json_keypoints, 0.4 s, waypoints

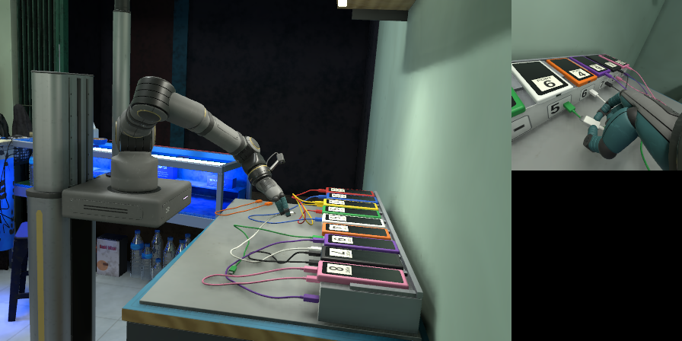R 510 -50 929, 48 16 -86, 32 -95 0, 3, tips 14 27 90, 15 48 92, 5 38 53. Base. Camera 612 -1247 1250, -16 97 -17, 98 17 6
{"arm": {"points": [452.7, -69.7, 1032.1, 506.5, -39.5, 928.5, 513.9, -61.4, 928.5], "thumb": [14.4, 26.9, 90.3], "index": [15.3, 47.9, 92.0], "middle": [5.3, 37.5, 53.0]}, "base": [0.0, 0.0, 0.000]}

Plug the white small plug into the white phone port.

{"arm": {"points": [490.9, -46.4, 1028.4, 551.1, -38.6, 924.4, 550.8, -58.6, 924.6], "thumb": [15.4, 34.4, 86.8], "index": [16.8, 40.4, 87.5], "middle": [5.2, 37.6, 53.2]}, "base": [0.0, -0.1, 0.000]}
